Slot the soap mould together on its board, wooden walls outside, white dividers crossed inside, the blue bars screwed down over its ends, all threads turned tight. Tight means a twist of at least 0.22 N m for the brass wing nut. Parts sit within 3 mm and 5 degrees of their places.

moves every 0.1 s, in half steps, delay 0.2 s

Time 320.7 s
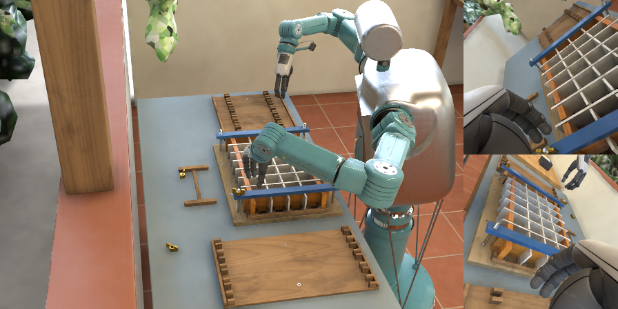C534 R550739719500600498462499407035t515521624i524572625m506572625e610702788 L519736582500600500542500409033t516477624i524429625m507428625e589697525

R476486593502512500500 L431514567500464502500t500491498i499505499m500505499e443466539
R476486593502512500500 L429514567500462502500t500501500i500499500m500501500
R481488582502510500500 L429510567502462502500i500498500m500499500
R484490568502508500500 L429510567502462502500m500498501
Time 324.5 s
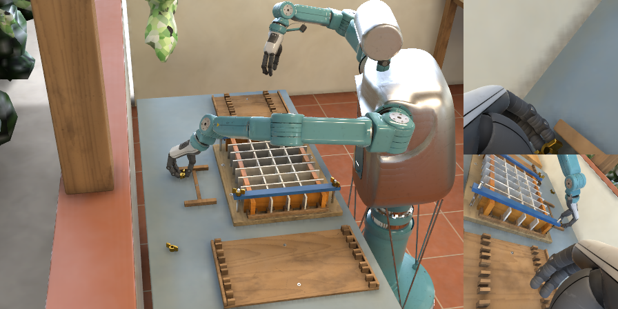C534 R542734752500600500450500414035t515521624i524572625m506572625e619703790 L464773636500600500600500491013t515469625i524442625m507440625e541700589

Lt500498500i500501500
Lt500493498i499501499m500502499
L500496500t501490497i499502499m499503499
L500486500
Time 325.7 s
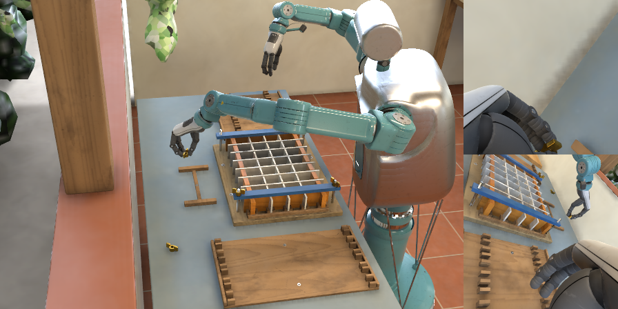C534 R542734752500600500450500414035t515521624i524572625m506572625e619703790 L468751640499600500599501490008t516466624i524445625m507441625e543687587

L569474570500506500500m500509496e513460525
L576492577500506500500t501485495e507474532
L571506572500504500500i499507497e498500528
L559512561502504502500
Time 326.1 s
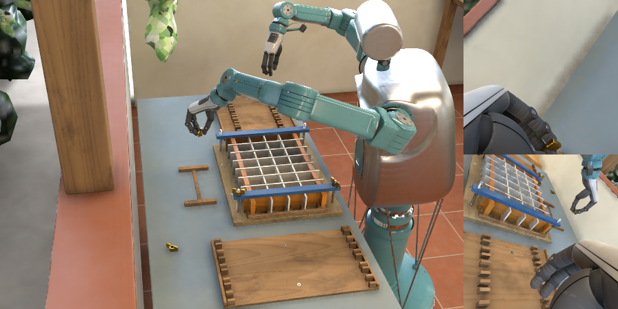C534 R542734752500600500450500414035t515521624i524572625m506572625e619702790 L481740653497600500599503485007t516466624i523446625m506442626e546677589

L542516544502504500500t501483494m499509495
L525516526
L512512511
L503506503
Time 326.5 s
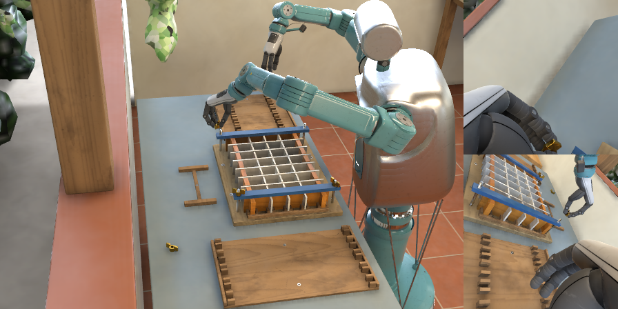C534 R542734752500600500450500414035t515521624i524572625m506572625e619703790 L494743667496600501598504482006t516466624i524447625m506442625e546677596

hold
hold
hold
L502504502502500498500
L503510505504500499500
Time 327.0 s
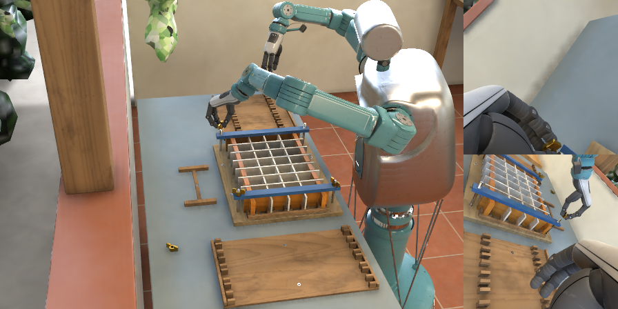C534 R542734752500600500450500414035t515521624i524572625m506572625e619703790 L495744668497600501598503482006t516465624i524447625m506442625e546678596

L503512507504500499500
L501510504504500499500
L500508502
L498508500502500498500
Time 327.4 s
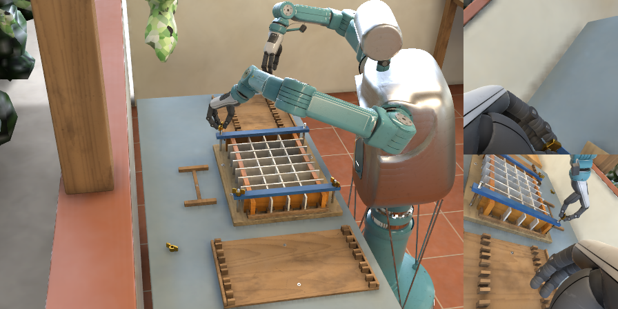C534 R542734752500600500450500414035t515521624i524572625m506572625e619703790 L495746669498600504598503482006t516465624i524447625m506442625e545679596

L496506499
L498506500
L500504500
L500506500
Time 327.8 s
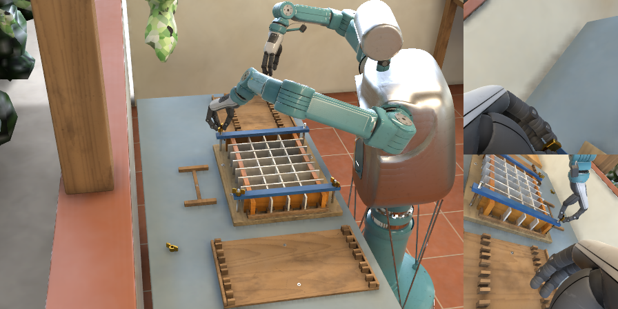C534 R542734752500600500450500414035t515521624i524572625m506572625e619703790 L495747669498600505598502482006t516466624i524447625m506442625e545680595

hold
hold
hold
L500504500
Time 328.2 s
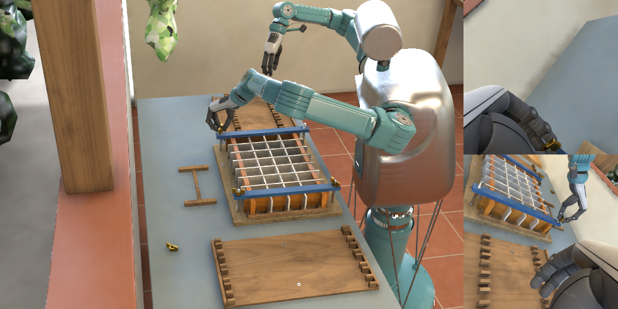C534 R542734752500600500450500414035t515521624i524572625m506572625e619703790 L495748669498600505598502482006t516465624i524447625m506442625e545681595

L500510500t500484494i498507497
L498512500
L498512500t500488496i498505498m500507497
Lt500495499i500501500m500502499
Lt501500500i500499500m500499500
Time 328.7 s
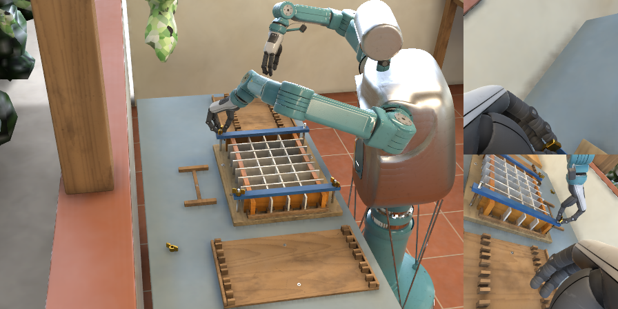C534 R542734752500600500450500414035t515521624i524572625m506572625e619703790 L495750669498600505598503482006t515466624i524447625m506442625e544681595

L498500500t501500500i501498500m500498500
Lt500501500i500497500m500498500
Lt500501499i500497500m500497500
L500496498t500504499i500493500m500494500
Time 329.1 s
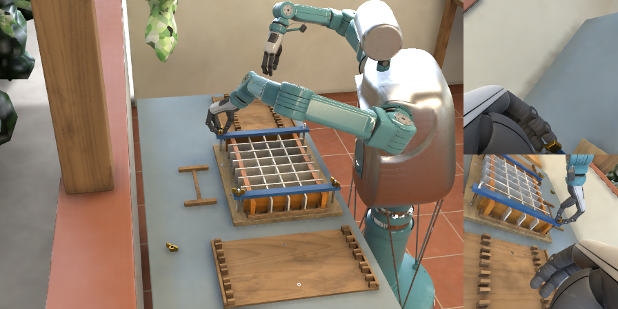C534 R542734752500600500450500414035t515521624i524572625m506572625e619703790 L495750669498600505598503482010t516468625i524446625m506441625e544682595

L500488498t500510499i500486500m500489500
L499476494500498500500t499503500i500494500m500498500
L494466478500494500500t500504501i500493501m500496501
Re500502500 L488462459500490500500t500500501m500499501e510474471
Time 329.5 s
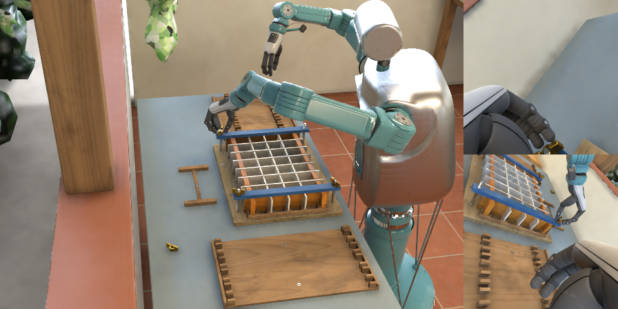C534 R542734752500600500450500414035t515521624i524572625m506572625e619703790 L495749668498600505598503482021t516473624i524438625m506434625e544681595

L484470431498484500500t500501500e511478457
L480480412498478500500e511484449
L474492399498474500500e512490443
L471498394498474500500e515494438
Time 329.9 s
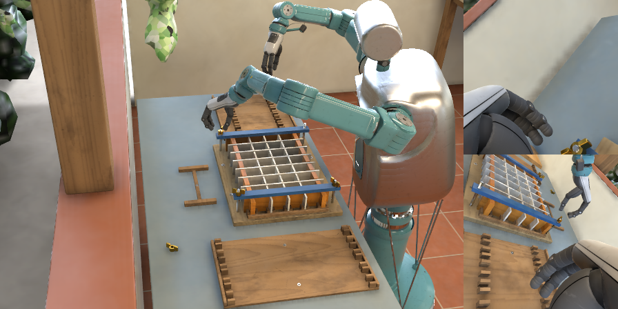C534 R542734752500600500450500414035t515521624i524572625m506572625e619703790 L493742660498600505599503490029t515476625i524431626m506431626e546677589

L474502392498474498500e515500440
L472498392498472498500e516500446
L474500392498472500500e515504450
L473500394498474500500e516504452
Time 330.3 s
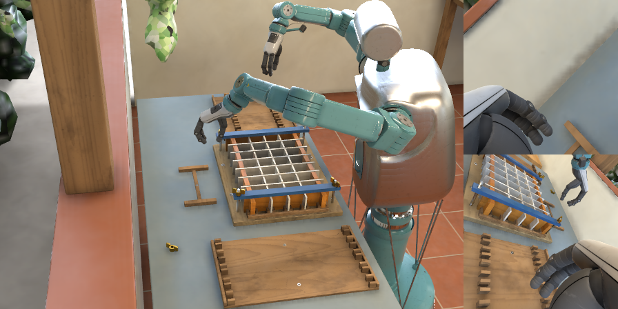C534 R542734752500600500450500414035t515521624i524572625m506572625e619703790 L487741638498600503600502508030t515476624i524431626m506431626e549676576

L474500392498474500500e519506451
L472498392498474500500e517506459
L472500392498472500500
L473500394498472500500
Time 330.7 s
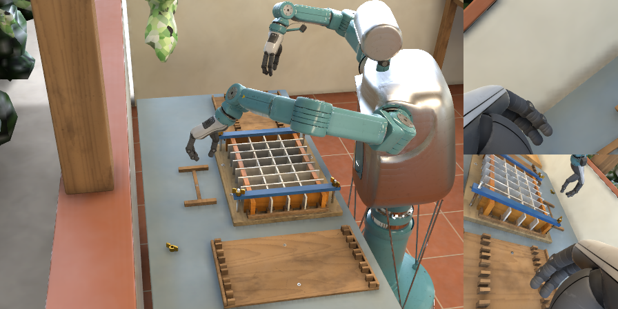C534 R542734752500600500450500414035t515521624i524572625m506572625e619703790 L482741615498600502596501528030t515476624i524431626m506431626e553677566

L474500392498474498500e513528460
L474502392500474498500e507528469
L474506392500472500500
L473512396498472500500
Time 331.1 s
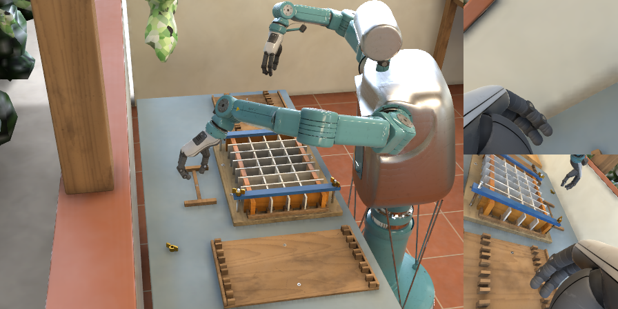C534 R542734752500600500450500414035t515521624i524572625m506572625e619703790 L476741592498600501589501546030t515476624i524431626m506431626e556680557

L474526400498474500500
L477540407498474500500
L477554413498474500500
L480564420498474500500
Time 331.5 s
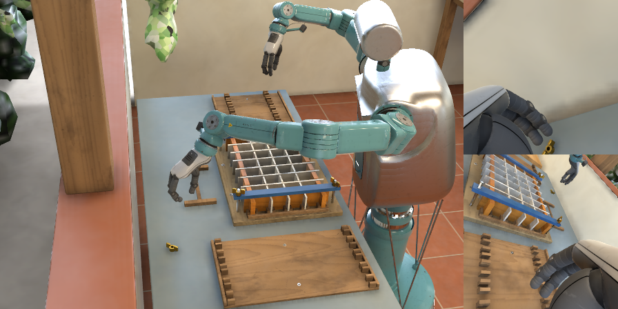C534 R542734752500600500450500414035t515521624i524572625m506572625e619703790 L470745567499600501576500565030t515476624i524431626m506431626e556687553

L483568435498480500500
L488564450500484500500
L492550472
L497536487500496502500
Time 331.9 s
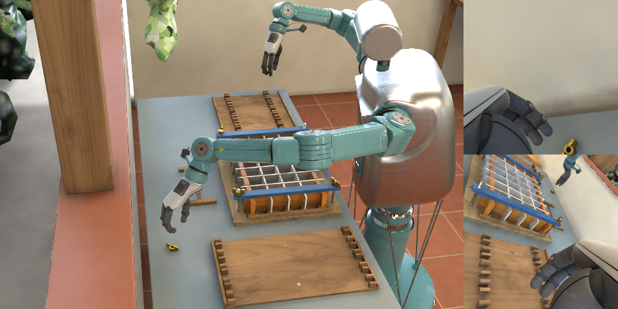C534 R542734752500600500450500414035t515521624i524572625m506572625e619703790 L466757553500600500565500576030t515476624i524431626m506431626e553694555

L498518498
hold
hold
L500500500
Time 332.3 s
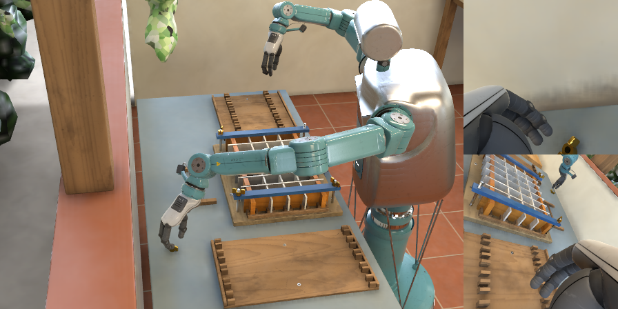C534 R542734752500600500450500414035t515521624i524572625m506572625e619703790 L465765549500600500562500579030t515476624i524431626m506431626e552699556

hold
L498506502
L491512506
L488522510
L488528508
L493530505t500495500i499507500m500506500
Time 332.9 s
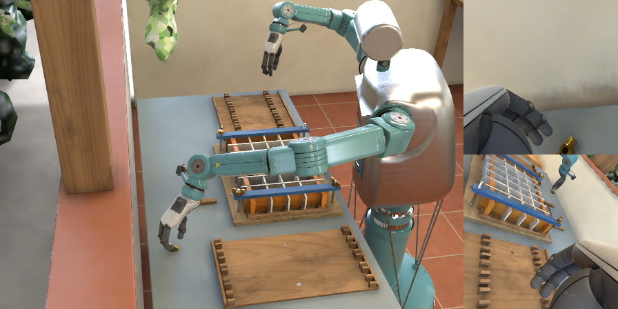C534 R542734752500600500450500414035t515521624i524572625m506572625e619703790 L464766550500600500562500578030t515476624i524431626m506431626e550701558

L495526503
L498518502t500495500i500507499m500506499
L500508500t500496500i500507499m500506499
Lt500496500i500506500m500505500
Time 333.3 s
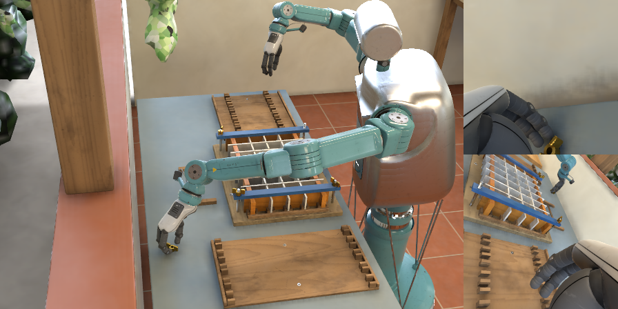C534 R542734752500600500450500414035t515521624i524572625m506572625e619703790 L463772551500600500562500578022t515473624i524436626m506435626e549704561

Lt500496500m500504500
Lt500496500i500505500m500504500
Lt500501500i500501500m500505500
Lt500496499i500503499m500501499
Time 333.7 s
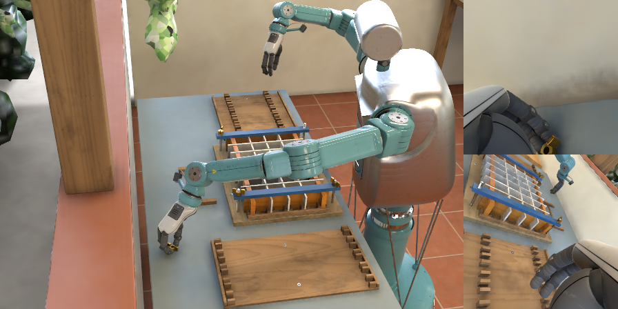C534 R542734752500600500450500414035t515521624i524572625m506572625e619703790 L463773551500600500562500578012t516469624i524443626m506441625e549705561

Lt501489497i499505498m500503498
Lt501482494i498507497m500505496
L500502500t502482494i498508497m500507497
Lt501486496i499507498
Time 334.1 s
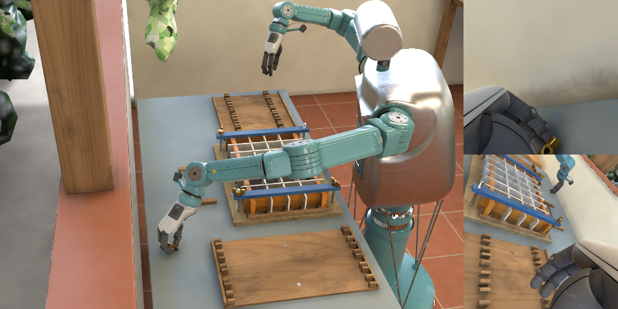C534 R542734752500600500450500414035t515521624i524572625m506572625e619703790 L463773551500600500562500578010t515469624i524445626m506443625e549705561

Lt500490497i499505498m499507497
hold
L500500500t501489497
L500492500i499504499
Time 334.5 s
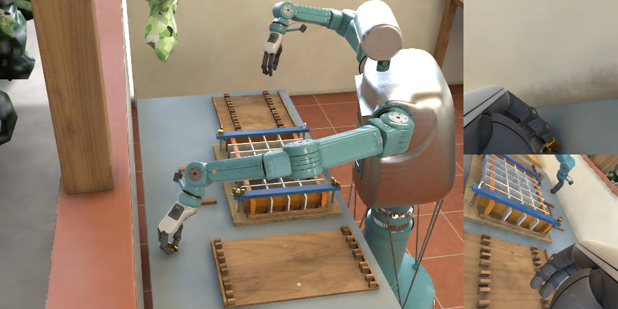C534 R542734752500600500450500414035t515521624i524572625m506572625e619703790 L463773551500600500562500578007t516466624i524446625m506442625e549705561

L500480500
L502456502500502500500
L507436508500504500500
L516424520500512500500
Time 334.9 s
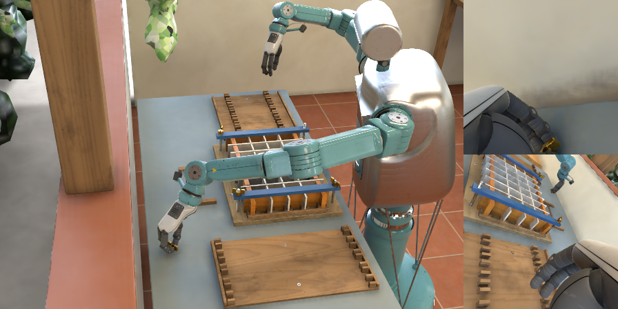C534 R542734752500600500450500414035t515521624i524572625m506572625e619703790 L463771551500600500562500578007t516466624i524445625m506442625e549704560

L528426532500522500500e531444462
L538432545498530500500t500488496i499505498e538448457
L544438554500536500500t500486496i499506498m500508497e540462455
L545444559500538498500t501485495i498507497m500509496e541468460
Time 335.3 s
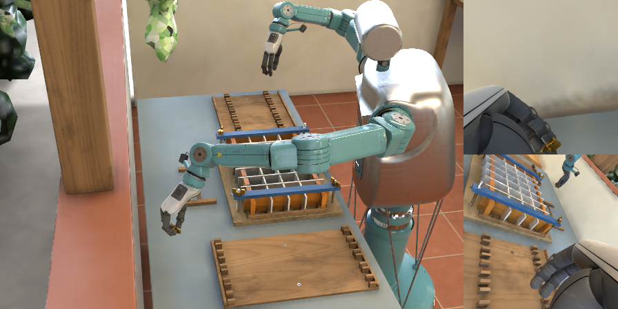C534 R542734752500600500450500414035t515521624i524572625m506572625e619703790 L467755556499600500571501571007t516466624i524445625m506442625e556692552

L547448559500540498500t501484495
L550460562500540498500
L552470564500538500500
L555484569500538500500
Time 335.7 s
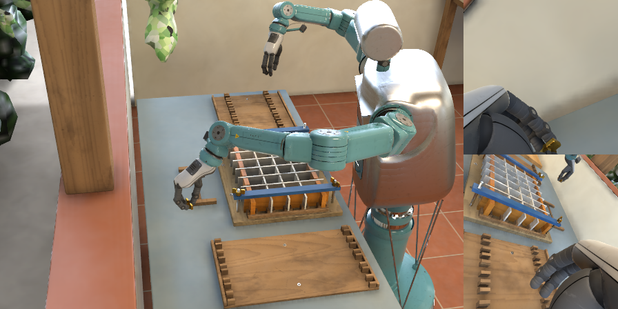C534 R542734752500600500450500414035t515521624i524572625m506572625e619703790 L475744566499600499586501551007t516466624i523446625m506442625e562687546

L558494572500538498500
L558500574502538498500e520496484
L558500574502540500500
L558500574500540500500
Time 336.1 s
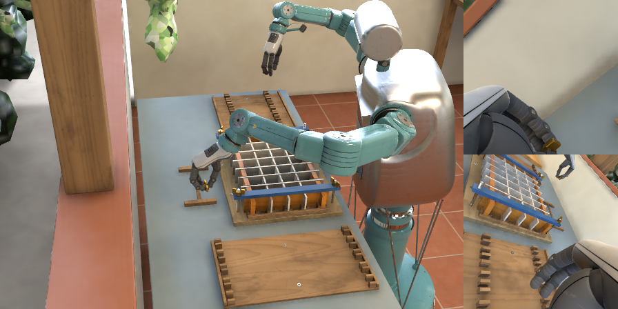C534 R542734752500600500450500414035t515521624i524572625m506572625e619703790 L489740583499600499597501522007t516466624i523446625m507442625e569686539

L558502572500538498500
L558502574502538498500
R498500498t500498500i500502500m500503500 L560500574502538498500e502494500
R494500489 L558500572500538500500e497492505
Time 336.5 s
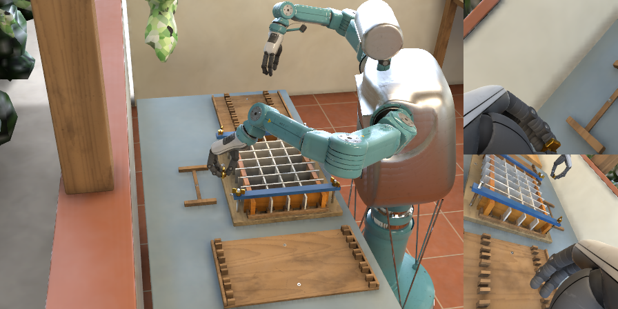C534 R542734752500600500450500414035t515521624i524572625m506572625e619703790 L501740598498600500600502494007t516466624i523446625m507442625e571686538

R487502475 L558500572500538500500e494490509
R477504454e471490494 L558500574500540500500e491490512
R469506436 L558500572500538498500t500486495i499505498e486488516
R460506420 L558500572502538498500t500488496i500504498m499508496
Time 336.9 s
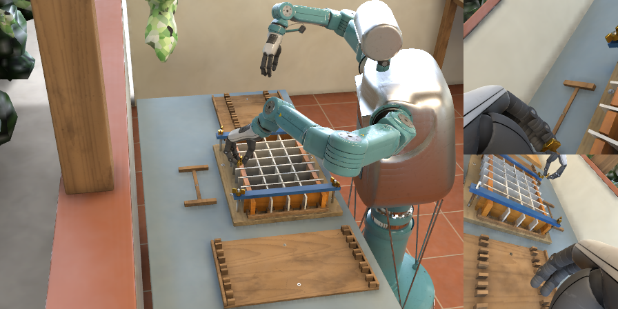C534 R540735748500600500450500414039t515520624i524574625m506575625e615702789 L513740614498600500594502466007t516466624i523446625m507442625e569684540

R454508408 L556500571502538500500t500486495i499505498m499509496
R453506404 L558500574502538500500t501484495i499506498
R453508404 L558502574500538498500t500487496i499505499m500508496
R452508406e424488461 L558500572500538498500t500489497i499504499e474484537
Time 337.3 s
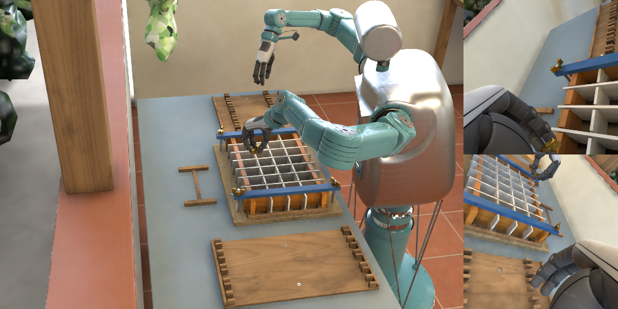C534 R533736733500600500450500414040t515520624i524574625m506575625e605701787 L524740627498600501583503444007t515466624i524446625m506442625e566683543

R452508406e424486455 L558500572502540500500e475480542
R453506404e425486449 L558500572502540500500t500488496
R453506404 L558500572502538500500t501486495i499505498
R451504404 L558500574502538500500t500488496i499504499m499507497
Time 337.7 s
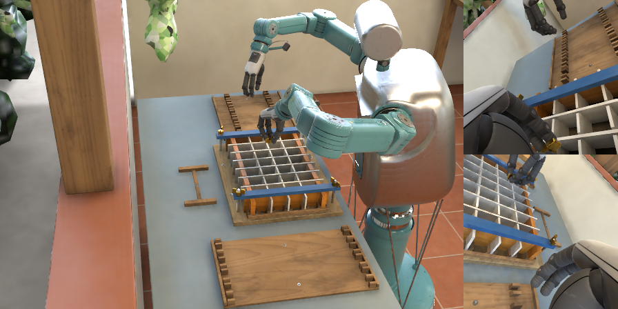C534 R523737713500600500450501414040t515520624i524574625m506575625e588699779 L536740643498600502564502423007t515467624i524446625m507442625e560679551

R453504404 L558500574502538498500t501486495i499504498m499508496
R453504404 L558500572500538498500t500488496
R452504406e439492420 L558500572500538500500t501487496i499505498
R452504406e445492415 L558502572502538500500t500489497i499504499m500507497
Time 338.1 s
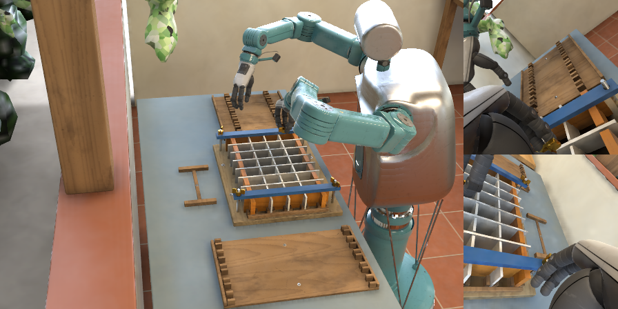C534 R513739692500600500450501414040t515520624i524574625m506575625e572697765 L549740658499600503540503408007t515466624i524446625m506442625e554677563

R454504408e453496414 L556504571502538500500
R459508416 L548510561502532500500t500486495i499505498m500508496
R464512429 L539514549502526500500t500488496i499504498
R472512447 L524516530502516498500t500489497m499507497
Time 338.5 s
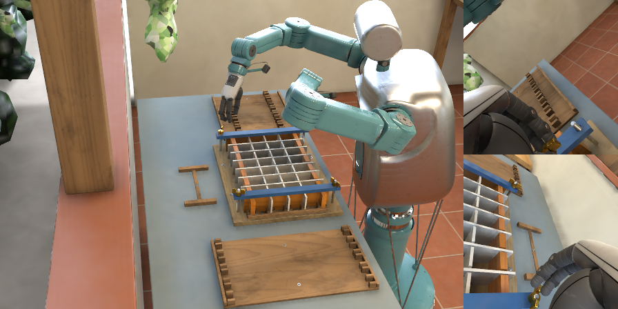C534 R503740672501600500450501414040t515520624i524574625m506575625e561696747 L561741673499600503513503401007t515467624i524446625m506442625e548676579

R480510467 L511512515500508498500i499503499e496502518
R491506484 L503508505
hold
L500500500502500500500
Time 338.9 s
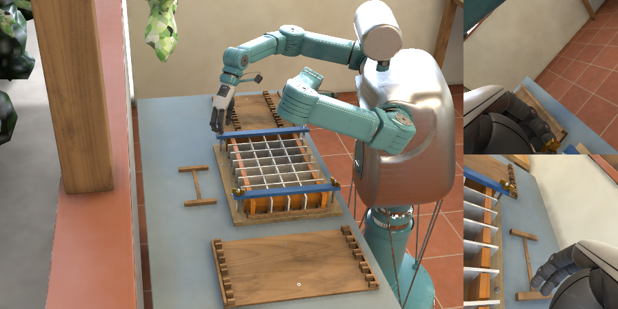C534 R497742660500600500450500414040t515520624i524574625m506575625e556698734 L567744681500600503500503400007t515467624i523446625m506442625e546678588

hold
hold
L505504497
L507510495498500500500
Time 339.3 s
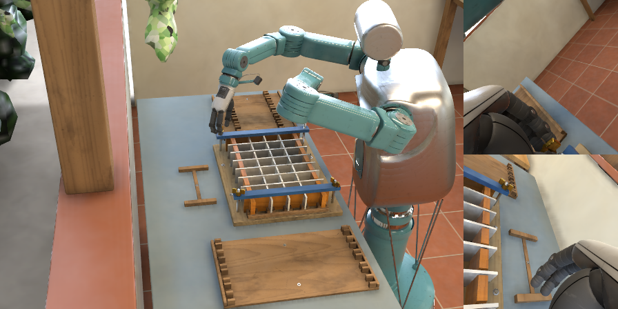C534 R497742660500600500450500414040t515520624i524574625m506575625e556698734 L567744681500600504499504400007t515466624i523445625m506442625e546678588

L507512497
L506510499498500500500
L504508501
L500508502
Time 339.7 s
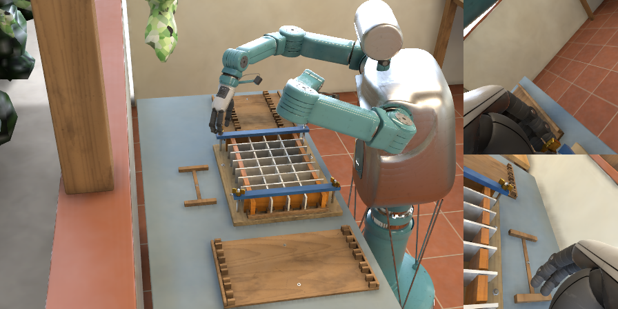C534 R497742660500600500450500414040t515520624i524574625m506575625e556698734 L568745680500600503500503400007t515466624i523445625m506442625e546679588

L498508502
L498506502
L500504500
L500504500
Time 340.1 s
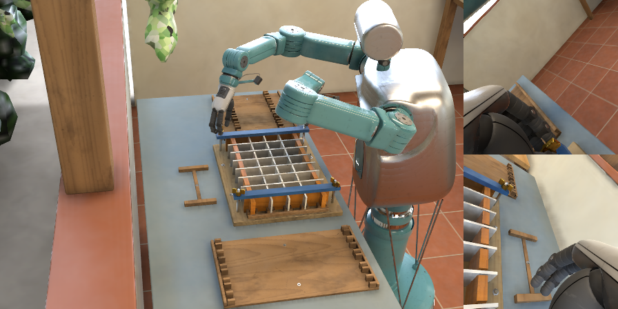C534 R497742660500600500450500414040t515520624i524574625m506575625e556698734 L568747681500600503499503400007t515466624i523445625m506442625e545680589

hold
L500500500
hold
hold
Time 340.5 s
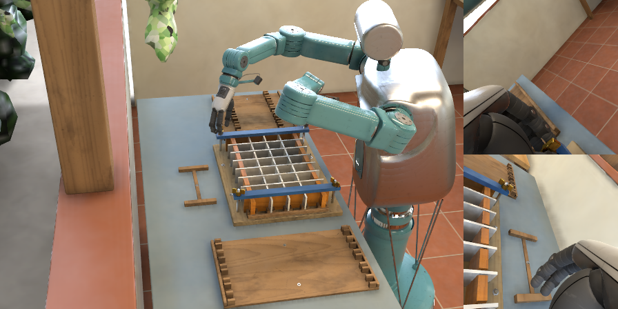C534 R497742660500600500450500414040t515520624i524574625m506575625e556698734 L568748681500600503499503400007t515466624i523445625m506442625e545680589

L500504500
L500510500
L500514500
L500512500t500492497i500503499m500506497
Lt500497499i500501499m500502499
Lt500501500i500499500m500499500
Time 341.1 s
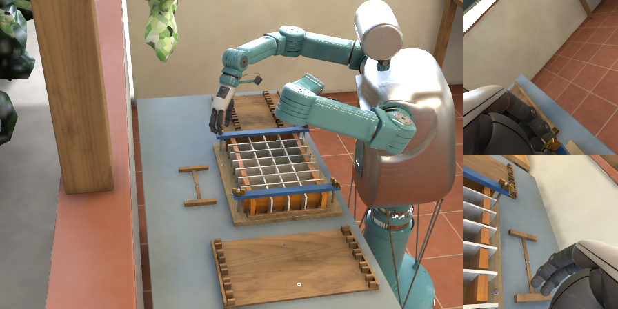C534 R497742660500600500450500414040t515520624i524574625m506575625e556698734 L568750681500600503499503400007t515466624i523445625m506442625e545681589

R500506500 L500498500t500501500i500498500m500498500
R500516500 Lt500501500i500498500m500498500
R500524500 L500498500498500500500t500502500i500497500m500498500
R500528500 L500498500t500505500i500493500m500495500
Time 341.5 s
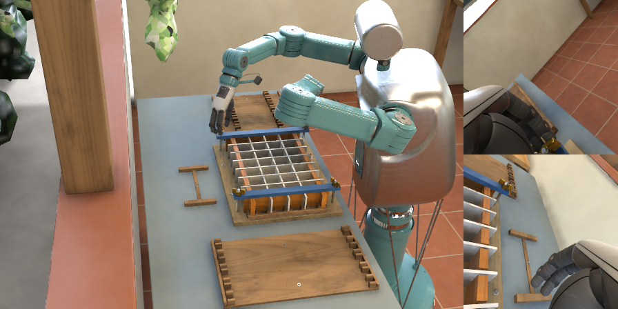C534 R497743660500600500450500414040t515520624i524574625m506575625e556699734 L568750681500600503499503400011t515468624i524444625m506440625e545682589

R500526500 L500496500498500502500t500510500i500486500m500489500
R498522500 L498496502496500501500t500511500i500485500m500487500
R490512492 L483498511
R479504483 L469502520
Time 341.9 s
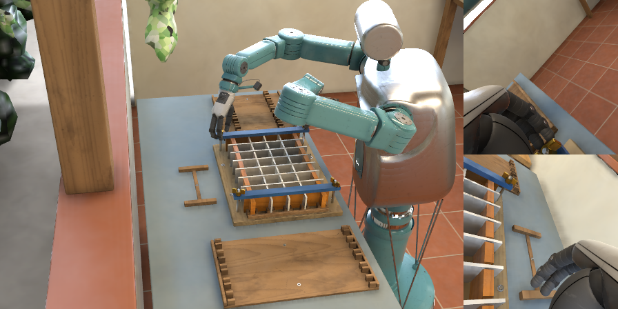C534 R497748660500600500450500414040t515520624i524574625m506575625e556701734 L568750681500600501500501400023t515473624i524437625m506435625e545681590

R466500487 L469502530t500501500
R460500498 L480500539
R464500517 L499500543e501498543
R473500533 L516500540e503492542
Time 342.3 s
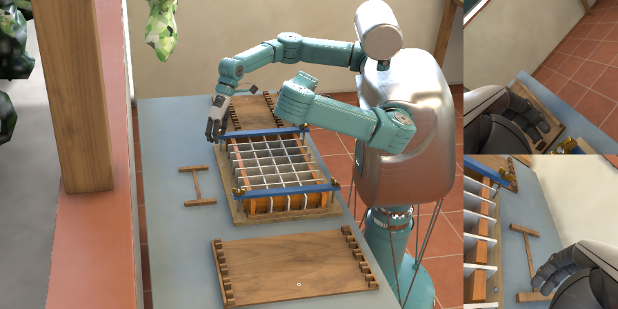C534 R493749657500600500450500414040t515519624i524574625m506575625e554703729 L563750684500600500500500400040t515481624i524426625m506425625e544682593

R489502545 L531500527t500496500e505490534
R507502546t496499500e507494542 L541500511
R525502536t496496500 L543500491t503495500
R539500520 L536500473
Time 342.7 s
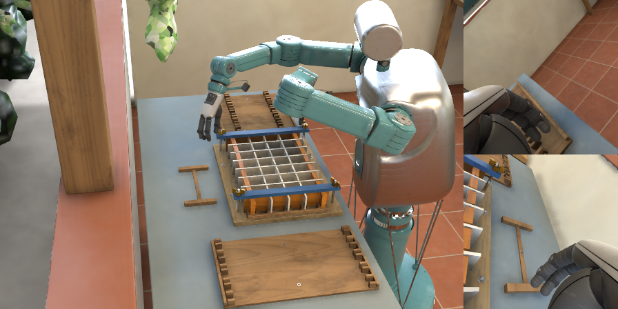C534 R487749662500600500450500414037t517522624i524574625m506575625e554704728 L566750692500600500500500400043t513484624i524426625m506425625e545681601

R544500497t499495500 L519502459t506499500
R539500478t501496501 L497502454t505503500
R524500464t503497501 L477502462
R507500458 L464502476t501506500
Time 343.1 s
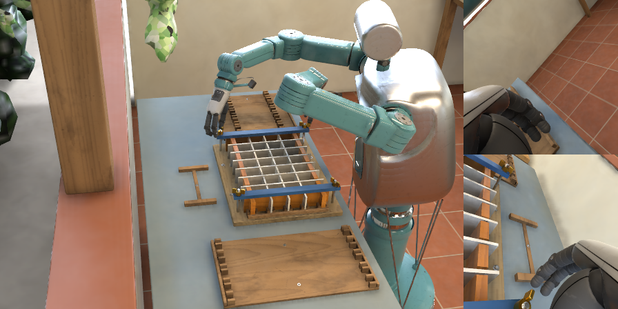C534 R494749667499600500449500414039t512520624i524574625m506575625e556703737 L572750688500600500499500400035t515475624i524426625m506425625e545679599

R486500460t505501500 L458502497t499506500
R470502467t505503500 L460500516t497505501
R460502487t503506500 L473500533t495504501e499500524
R458500507t501507499 L489500541t495501500
